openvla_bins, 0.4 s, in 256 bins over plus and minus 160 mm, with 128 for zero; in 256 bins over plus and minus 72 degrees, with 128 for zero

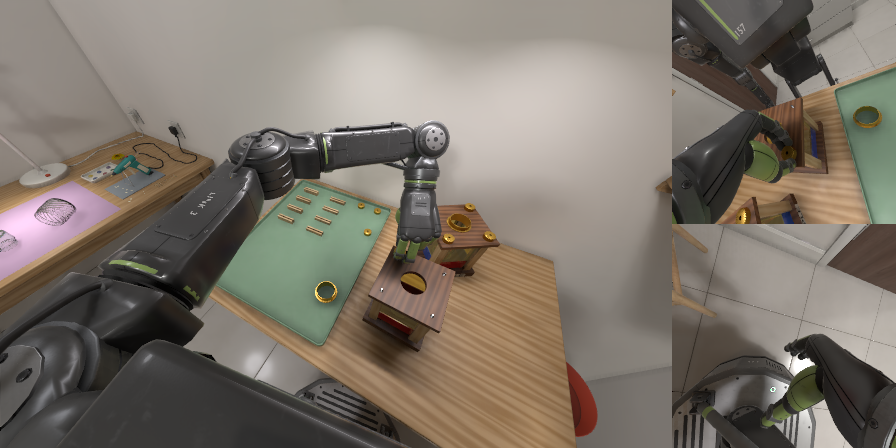R 268 847 554, -37 13 92, 52 85 9, 96, tips 15 -12 123, 21 106 124, 4 106 125, -13 107 122, -28 104 102. L 142 55 493, 0 67 74, 9 -74 67, 18, tips 14 -30 125, 23 -63 125, 7 -64 126, -10 -43 56, -22 -42 51. Base. Head 19 48. Camera 1424, 0 -67 -74

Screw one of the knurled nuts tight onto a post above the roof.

128 128 128 128 128 128 255 128 128 128 128 128 128 128 128 128 128 128 128 128 128 128 128 128 128 128 128 128 88 128 136 128 128 121 128 128 121 128 128 129 131 129 130 130 128 128 128 128 128
